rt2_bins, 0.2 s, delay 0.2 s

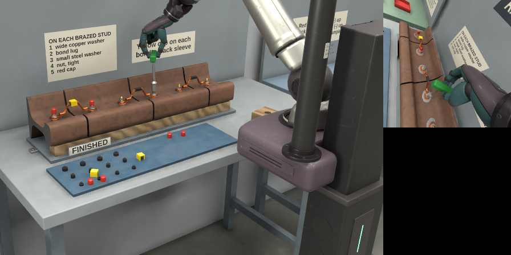R 683 61 1047, 0 -1 -100, 66 75 -1, 14, tips 14 33 123, 23 61 125, 6 63 125, -10 43 56, -22 42 51. Base. Camera -711 1003 1539, 71 -57 -41, -61 -79 4

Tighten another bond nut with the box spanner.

0 128 128 127 128 130 78 255 128 128 128 128 128 128 128 128 128 128 128 128 128 128 128 128 128 128
